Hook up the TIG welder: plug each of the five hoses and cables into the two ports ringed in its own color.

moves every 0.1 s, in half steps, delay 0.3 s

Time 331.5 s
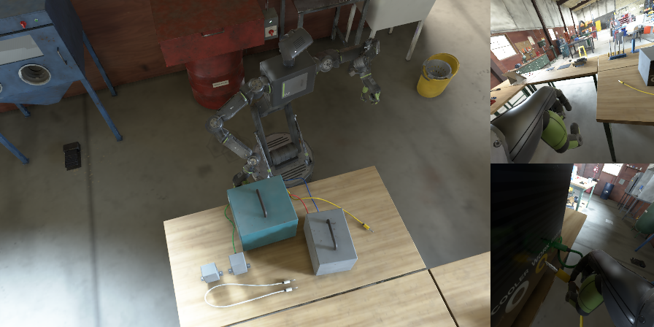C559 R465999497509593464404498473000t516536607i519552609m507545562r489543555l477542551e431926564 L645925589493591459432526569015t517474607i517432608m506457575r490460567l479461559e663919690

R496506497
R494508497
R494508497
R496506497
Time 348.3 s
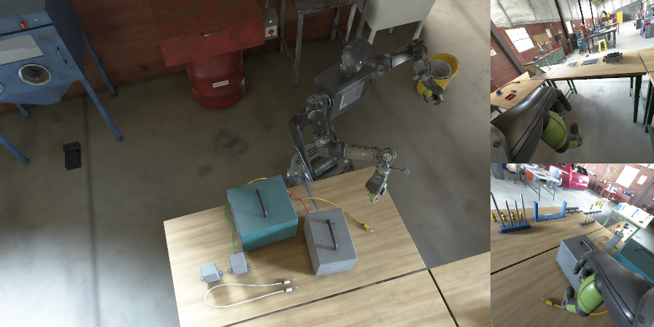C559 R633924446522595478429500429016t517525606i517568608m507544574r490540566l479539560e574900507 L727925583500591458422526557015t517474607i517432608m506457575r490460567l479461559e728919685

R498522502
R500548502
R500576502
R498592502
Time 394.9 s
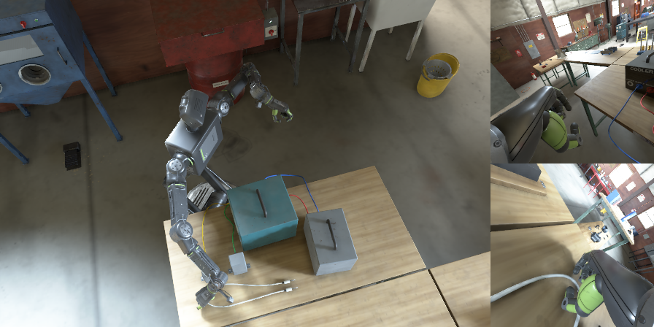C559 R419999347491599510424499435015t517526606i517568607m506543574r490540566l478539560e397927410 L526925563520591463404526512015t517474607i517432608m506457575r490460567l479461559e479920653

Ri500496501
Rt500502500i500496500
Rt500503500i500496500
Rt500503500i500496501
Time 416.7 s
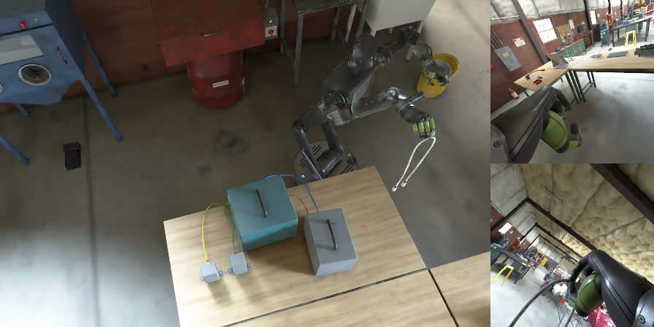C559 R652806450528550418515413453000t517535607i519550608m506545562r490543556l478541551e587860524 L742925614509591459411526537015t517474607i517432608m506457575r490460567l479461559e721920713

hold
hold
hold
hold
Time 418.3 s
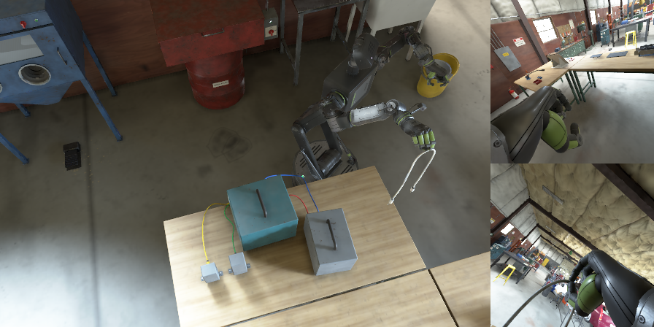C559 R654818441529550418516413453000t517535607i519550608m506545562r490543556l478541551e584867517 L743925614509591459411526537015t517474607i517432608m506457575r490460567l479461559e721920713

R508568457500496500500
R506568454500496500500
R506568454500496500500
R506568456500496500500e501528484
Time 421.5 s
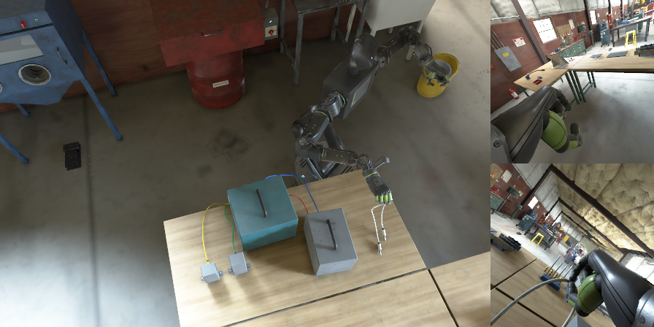C559 R637916434523576439527435429000t517535607i519550608m506544564r490543557l479541552e549909510 L742924614509591459411526537015t517474607i517432608m506457575r490460567l479461559e721920713

R461556548513502505500
R461558548513502505500t501506497i501494496r500500499
R461558546513502505500t501507497m500500499l500500499
R463560544515502505500t501505497i501495497r500501498
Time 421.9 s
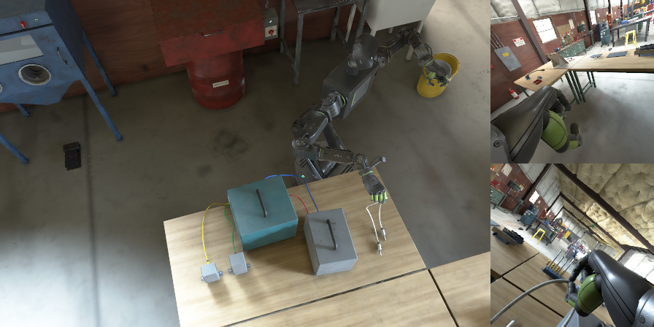C559 R632924440521580443527440425000t517535607i519550608m506544565r490542558l479541553e544912513 L742925614509591459411526537015t517474607i517432608m506457575r490460567l479461559e721920713

R463558544515504505500r500501500
R465560544515504505500m500500501
R465560544515502505500r500500501
R465562544515502505500l501500501e472522531
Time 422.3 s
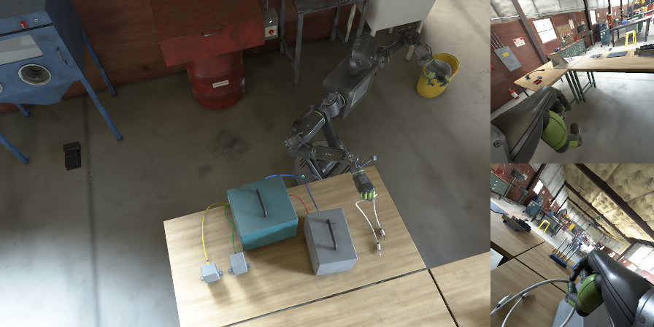C559 R624937450517586451527448419000t517535607i519550608m507544564r490542557l478541552e536917519 L742925614509591459411526537015t517474607i517432608m506457575r490460567l479461559e721920713

R466562542513502505500e476526530
R468562543513502505500
R466564542515502505500
R466562542515502505500
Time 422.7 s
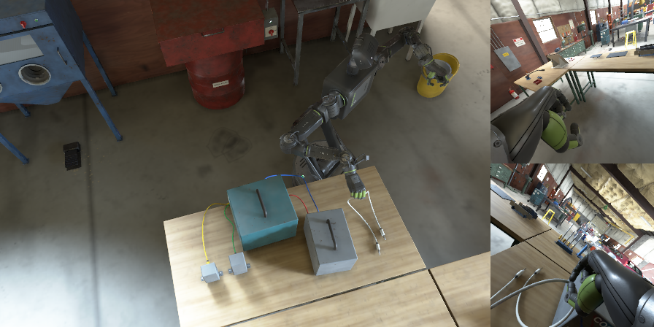C559 R616951459513591461527459413000t517535607i519550608m507544565r490543558l478541552e530921525 L742924614509591459411526537015t517474607i517432608m506457575r490460567l479461559e721920713

R468562543516502503500
R468564543516502503500
R468562543513502505500
R466564542513502505500r500499500e482506529
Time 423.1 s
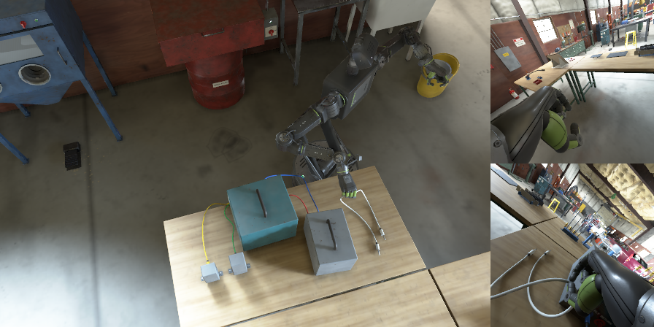C559 R608965468509595470527469409000t517535607i519550608m507544565r490543558l479541553e525924532 L742924614509591459411526537015t517474607i517432608m506457575r490460567l479461559e721920713

R468564541515502505500e483508527
R468564539515502505500
R468566539515502505500e492484511
R471568535513502505500e498474498
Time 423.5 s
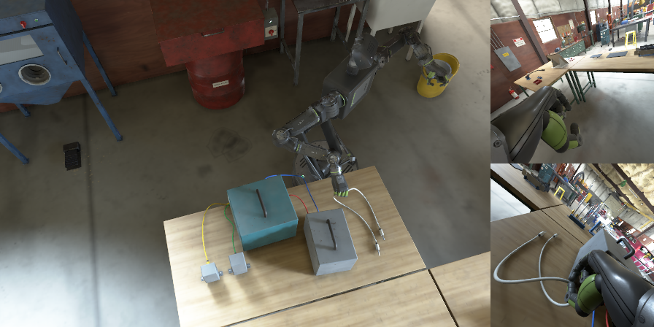C559 R601980478506598481526480406000t517535607i519550608m507544565r490543558l479541553e520926539 L742924614509591459411526537015t517474607i517432608m506457575r490460567l479461559e721920713

R474570532513502505500e505470485
R479564527514502503500e510476479
R484554519510500502500e513480476
R490538512506500501500e512484478
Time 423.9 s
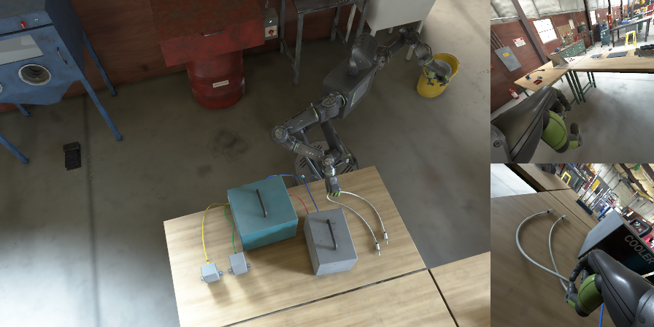C559 R594995487502600491525491404000t517535607i519550608m507544565r490542558l479541553e519923541 L742924614509591459411526537015t517474607i517432608m506457575r490460567l479461559e721920713

R492522509504500501500e509490485
R497508506
R500502502502500502500
hold
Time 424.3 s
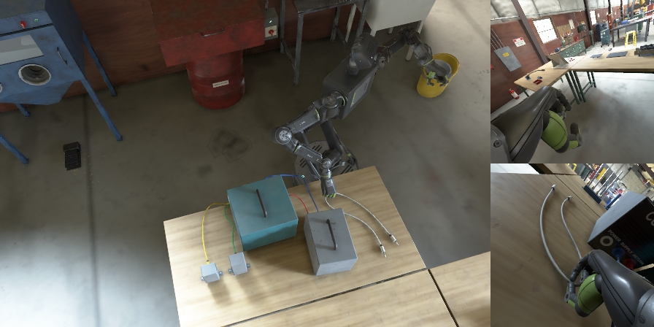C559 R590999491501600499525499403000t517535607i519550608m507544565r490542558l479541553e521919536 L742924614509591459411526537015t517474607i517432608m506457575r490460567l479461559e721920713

R500498500500500500500
hold
hold
hold
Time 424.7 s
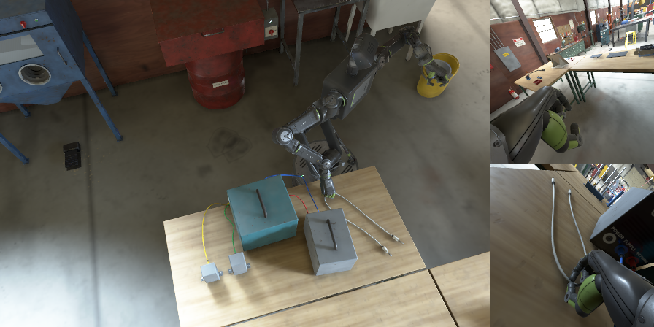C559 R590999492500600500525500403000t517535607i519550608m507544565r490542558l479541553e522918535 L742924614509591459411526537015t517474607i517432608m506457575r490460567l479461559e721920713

hold
hold
R502498498
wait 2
R494500509502500500500
R487500518504500501500e494492509
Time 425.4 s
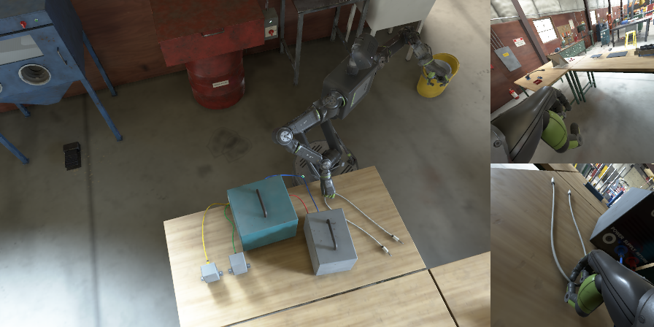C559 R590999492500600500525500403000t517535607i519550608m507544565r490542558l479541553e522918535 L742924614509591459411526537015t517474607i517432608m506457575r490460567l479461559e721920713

R474500530506502501500e488484518
R466500538508504501500e484480530
R461500544509504504500
R464500542509502504500
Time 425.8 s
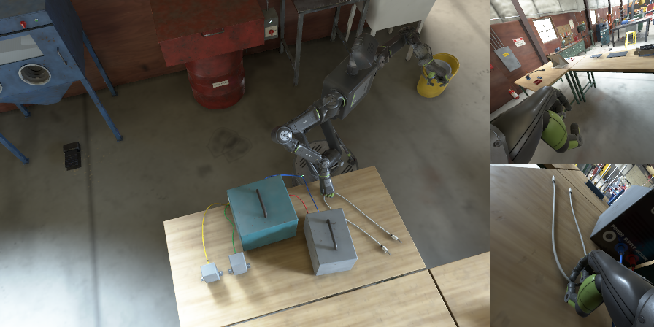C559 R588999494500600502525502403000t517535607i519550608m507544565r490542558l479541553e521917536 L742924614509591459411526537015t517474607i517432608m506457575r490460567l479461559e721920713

R471500533508502501500
R480500523506502501500
R492500513
hold
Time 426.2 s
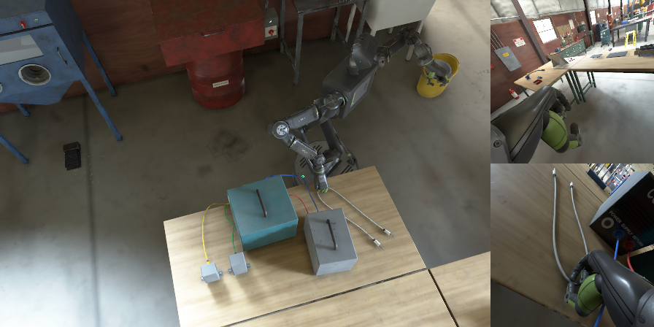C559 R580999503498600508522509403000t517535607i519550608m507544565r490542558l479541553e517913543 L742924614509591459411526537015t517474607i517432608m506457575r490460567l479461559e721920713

hold
hold
hold
Rt501504498i501498498m500500501r500500501
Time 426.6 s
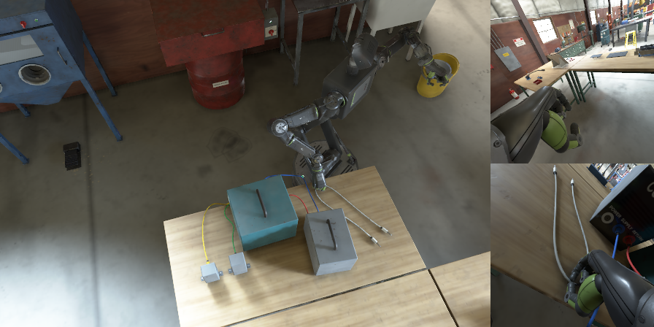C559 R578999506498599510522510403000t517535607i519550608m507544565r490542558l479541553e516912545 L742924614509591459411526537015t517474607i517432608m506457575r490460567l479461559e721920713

Rt500499499i499506499m500499503r500499503l501499502
Rt500493500i498515500m500499507r500499504l501498505
Rt500491500i498516500m500499508l500499503
Rm500500505r500500502
Rm500501503r500500502l500500502
hold
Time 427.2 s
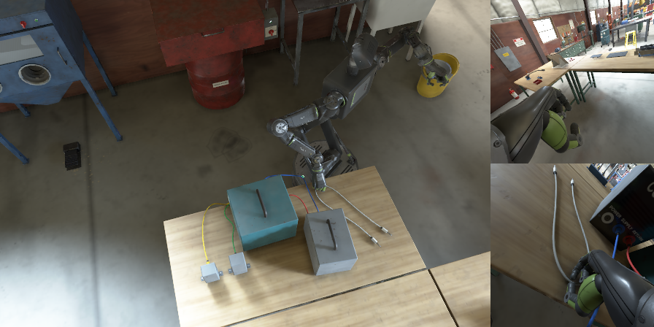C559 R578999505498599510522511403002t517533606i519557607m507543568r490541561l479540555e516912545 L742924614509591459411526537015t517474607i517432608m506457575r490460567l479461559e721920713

Rr500500502
Rr500500502l500500501
hold
Rr500499501
hold
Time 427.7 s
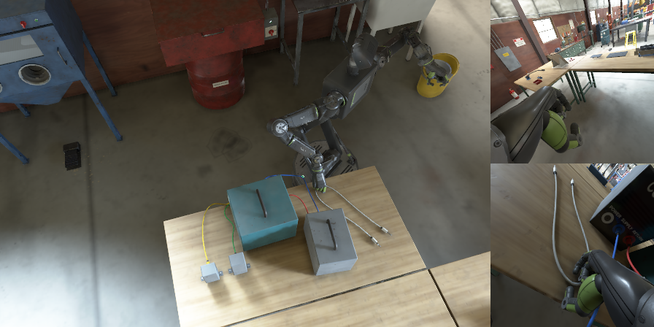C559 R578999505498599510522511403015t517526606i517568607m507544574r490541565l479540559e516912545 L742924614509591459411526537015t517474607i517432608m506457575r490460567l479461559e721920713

hold
R500482498
R503460496
R510434488500502500500
R521420475498504500500e495484515
R534434462497516495500
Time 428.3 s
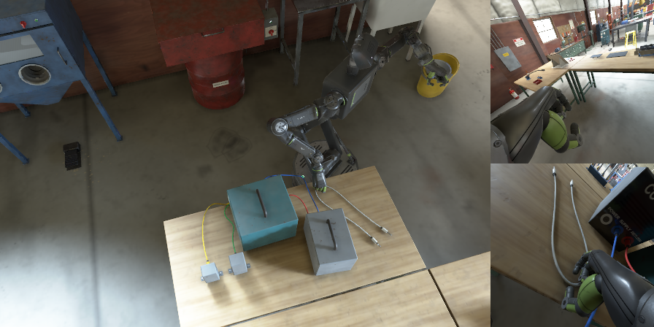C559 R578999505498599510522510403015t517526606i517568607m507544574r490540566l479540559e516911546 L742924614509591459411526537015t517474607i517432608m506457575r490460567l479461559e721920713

R544460449495528493500
R552480439493534493500
R558488429493536493500
R563492426493534493500
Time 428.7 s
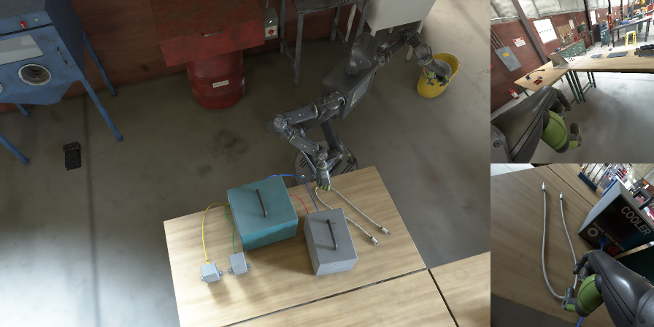C559 R584992499501600509514508401015t517526606i517568607m507544574r490540566l479540559e515909548 L742924615509591459411526537015t517474607i517432608m506457575r490460567l479461559e721920713

R563494426493534493500
R562494428493534493500
R562494430491534492500
R562494430491536492500
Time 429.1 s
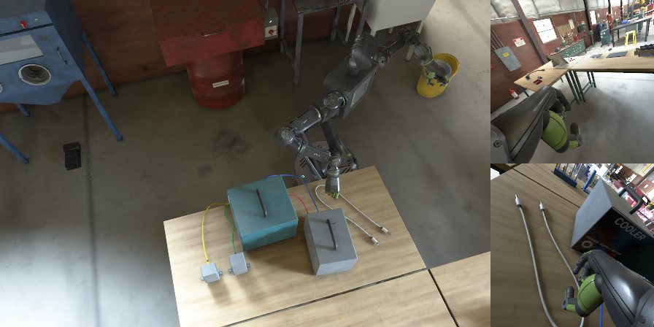C559 R597990484508600503488504401015t517526606i517568607m507544574r490540566l479540559e525915531 L742924614509591459411526537015t517474607i517432608m506457575r490460567l479461559e721920713

R562494430491536492500
R562494428491534492500
R562494428493534493500e588510451
R560494430493534493500e591504458
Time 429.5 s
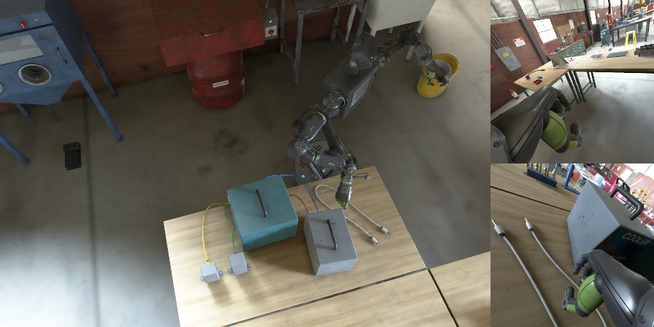C559 R611989468514599495462501407015t517526606i517568607m507544574r490540566l479540559e540918516 L742924614509591459411526537015t517474607i517432608m506457575r490460567l479461559e721920713

R560492430491534492500
R560496432491534492500
R557500433491534492500
R551510434493532493500
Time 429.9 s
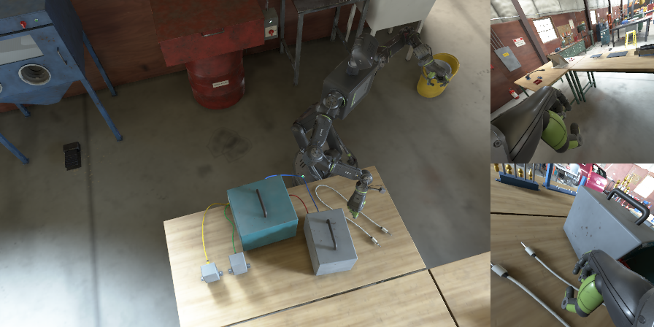C559 R625988452517598487440500420015t517526606i517568607m507544574r490540566l479540559e560921505 L742924614509591459411526537015t517474607i517432608m506457575r490460567l479461559e721920713

R545522435493526493500
R533536445494516497500
R521540455
R510536467e550518507
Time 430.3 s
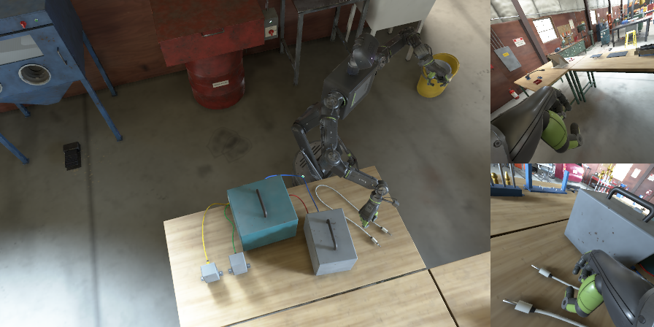C559 R637990437518596478422500437015t517526606i517568607m507544574r490540566l479540559e581924501 L742925614509591459411526537015t517474607i517432608m506457575r490460567l479461559e721920713

R502526480
R498512489
hold
hold
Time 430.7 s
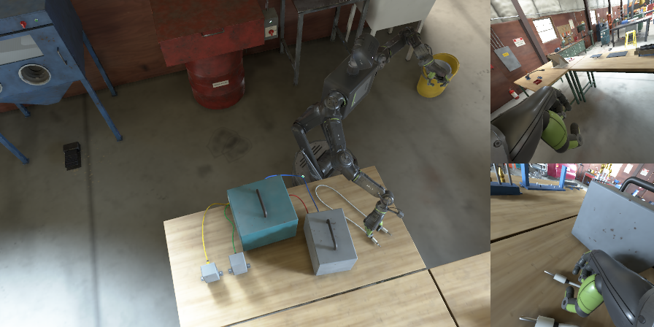C559 R642998428518595476419500441015t517526606i517568607m507544574r490540566l479540559e596930501 L742925614509591459411526537015t517474607i517432608m506457575r490460567l479461559e721920713

hold
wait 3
R497496504
hold
hold
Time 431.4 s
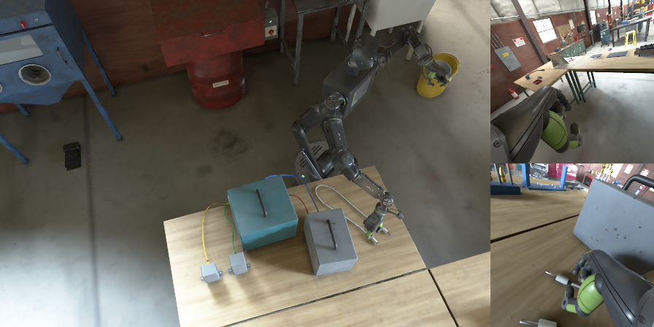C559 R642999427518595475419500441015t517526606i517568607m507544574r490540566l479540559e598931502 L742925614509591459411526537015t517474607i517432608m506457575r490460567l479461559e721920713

R498498502
hold
R498502502
R494516499500502498500
R488532498500504498500
R488542498
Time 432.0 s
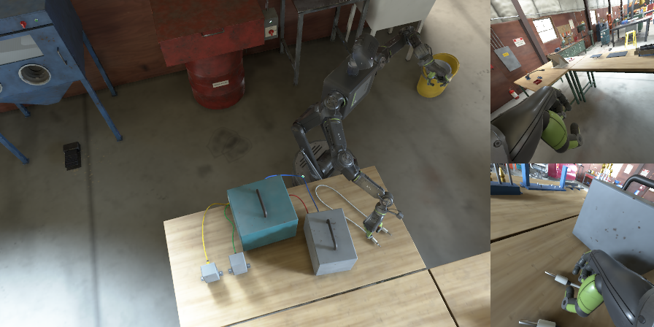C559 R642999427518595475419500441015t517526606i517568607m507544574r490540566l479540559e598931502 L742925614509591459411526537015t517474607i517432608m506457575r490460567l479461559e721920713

R492542501498502500500
R496528501498502500500
R498514502
hold
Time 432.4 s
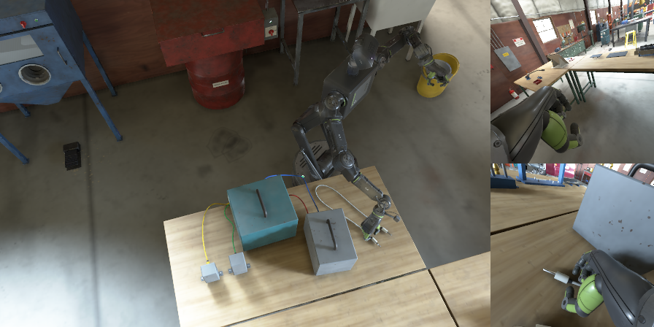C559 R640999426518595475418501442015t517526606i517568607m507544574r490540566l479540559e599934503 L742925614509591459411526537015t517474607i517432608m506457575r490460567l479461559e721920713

R500502502
hold
hold
Rt500504501i500495500
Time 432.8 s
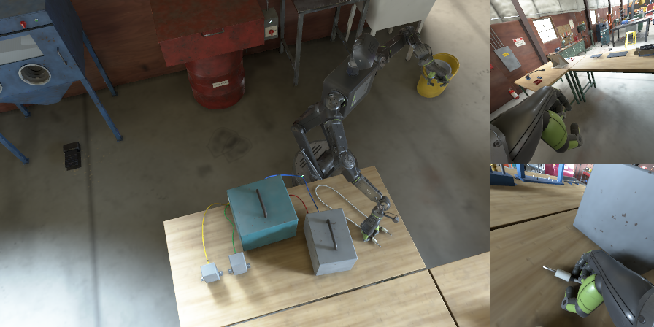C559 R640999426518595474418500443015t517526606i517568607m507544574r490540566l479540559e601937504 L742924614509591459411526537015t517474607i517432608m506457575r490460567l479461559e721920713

hold
Ri500495500
Rt500503500i501495500
Ri501495500
Rt500503500i501495500
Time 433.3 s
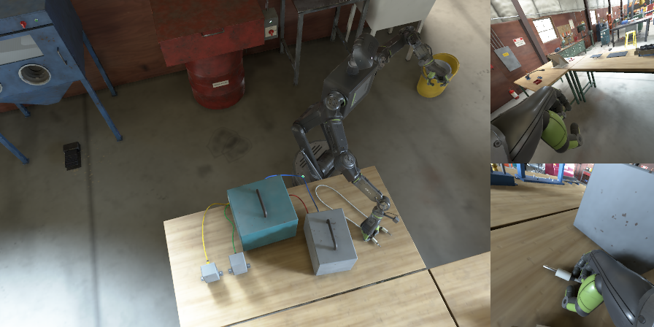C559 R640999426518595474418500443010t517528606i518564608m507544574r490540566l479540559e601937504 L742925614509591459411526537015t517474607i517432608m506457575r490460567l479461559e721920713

Rt500503500i500495500
R496500501t500504500i500495500
Ri500495500
Rt500499500i500499500
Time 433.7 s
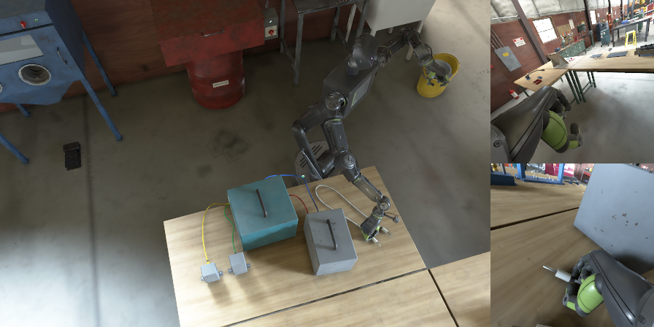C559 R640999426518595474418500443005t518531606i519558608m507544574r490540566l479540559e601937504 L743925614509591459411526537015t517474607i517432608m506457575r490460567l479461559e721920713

Rt500506497i501494496m500500498r500500499
Rt501513493i502489492m500500497r500500497l500500498
Rt502519490i504484489m500500497l501500497
Rt501513493i502487492m500500497r500500497
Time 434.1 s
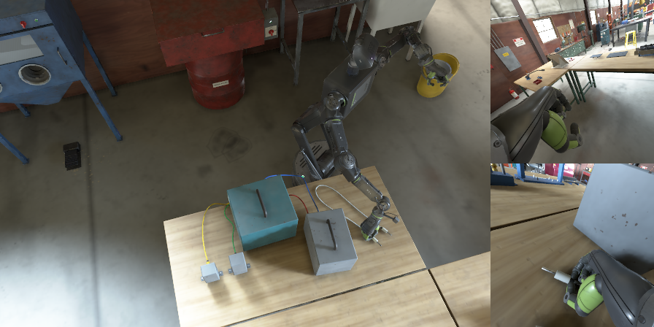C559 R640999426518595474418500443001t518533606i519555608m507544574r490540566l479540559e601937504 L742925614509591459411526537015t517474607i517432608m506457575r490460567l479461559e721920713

Rt500508497i500491496m500500497r500500497l501501498
Rt500507497i501492496m500500497r500500497l500500498
Rt501509496i502491495m500500497r500500497l500500498
Rt501511495i502489494m500500497r500500497l500500498
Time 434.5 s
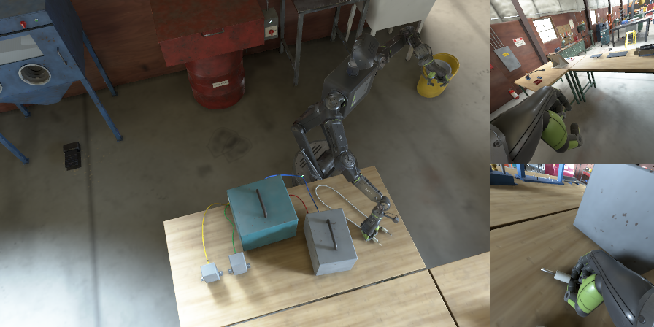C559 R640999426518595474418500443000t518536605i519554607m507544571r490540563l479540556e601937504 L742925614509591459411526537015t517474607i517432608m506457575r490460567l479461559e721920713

Rt501508497i502492496m500500497l500501498
R498498502t501511495i502489494m500500497r500501498l500501498
R495486503498498498500t501513493i501487492m500500497l500501498
R493470505496496497500t501512494i501488493m500501498
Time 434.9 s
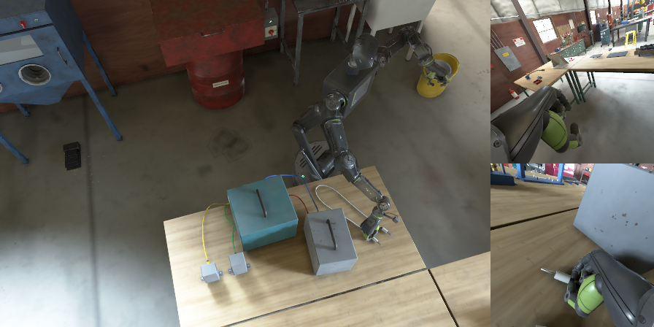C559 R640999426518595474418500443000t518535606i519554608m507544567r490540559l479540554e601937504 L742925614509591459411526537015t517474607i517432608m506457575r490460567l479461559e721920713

R488444510494494497500t501509496i502491495r499501499l500501499
R485424517493492495500e434452486
R479420527493490493500t501510495i501490494r500501499
R473424534493490493500t501512494i501488493r500502499
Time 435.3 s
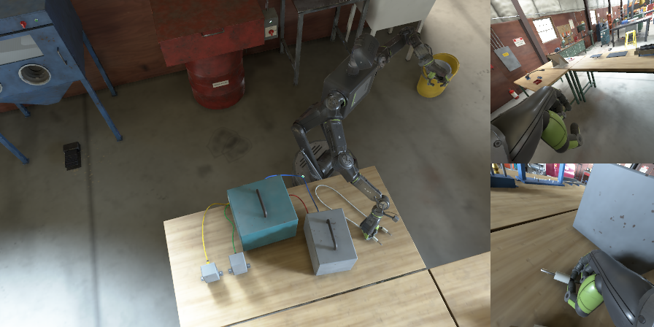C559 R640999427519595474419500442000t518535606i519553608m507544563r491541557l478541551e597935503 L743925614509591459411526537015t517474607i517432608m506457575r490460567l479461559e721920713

R470430541493490493500t502514493i501487492
R467434545493490493500t502516491i500486490
R467438549494492491500t503517490i502484488
R464440550494492491500t503519489i504483487
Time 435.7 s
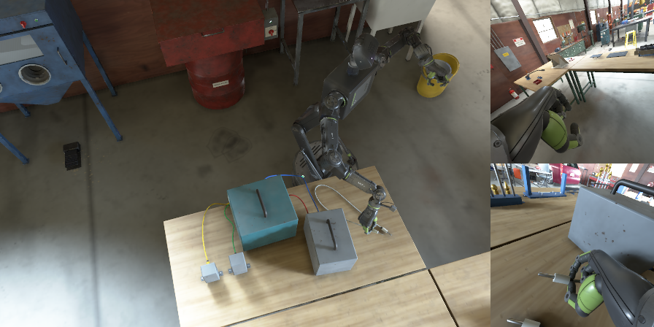C559 R635991432525592470423500437000t517535606i522553608m507545563r490542556l478542551e580925501 L742924614509591459411526537015t517474607i517432608m506457575r490460567l479461559e721920713

R464440552493492493500
R464440552493490493500
R464440550493490493500
R464440552493492493500
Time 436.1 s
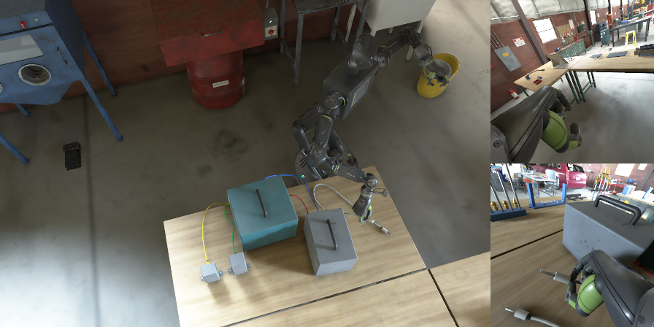C559 R628978441533588466427501432000t517536606i519553608m507545563r490543556l478542551e562920504 L742925614509591459411526537015t517474607i517432608m506457575r490460567l479461559e721920713

R464440552493492493500
R464440552493492493500
R464442550494492491500
R464442550492492490500
